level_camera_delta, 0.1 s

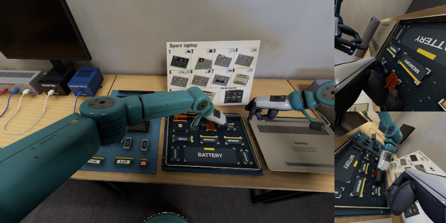R 330 433 324, -12 99 7, -84 -14 53, 0, tips 21 44 81, 18 47 124, 6 43 75. L 195 519 342, -3 97 24, -100 -4 7, 32, tips 16 -15 108, 15 -80 108, 6 -43 74. Base. Camera 529, 0 77 63, 100 0 0

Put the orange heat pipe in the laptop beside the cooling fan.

R500500500t500500500i499500500m500500500 L498489500500500501504t499502501i499496504m500500500 B500500500
